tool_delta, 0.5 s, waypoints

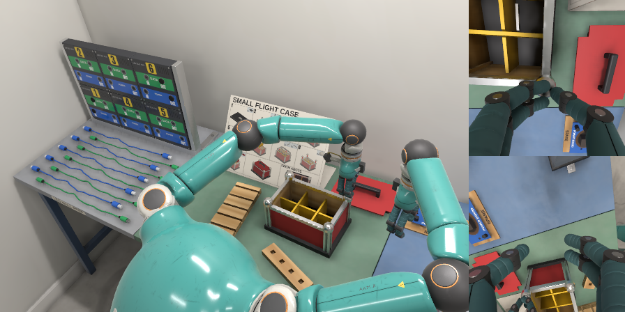R 336 877 695, 0 100 0, -73 0 -68, 45, tips 0 -32 145, 12 30 146, -12 30 147. L 244 967 910, 1 100 0, 58 -1 82, 0, tips 0 13 146, 12 -4 143, -12 -4 143. Base. Camera 1124, -8 65 76, 99 12 0

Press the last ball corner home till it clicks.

R500498500500500500501t500501500i500500500m500500500 L501500504501501500557t500519499i500454506m500454505 B500500500
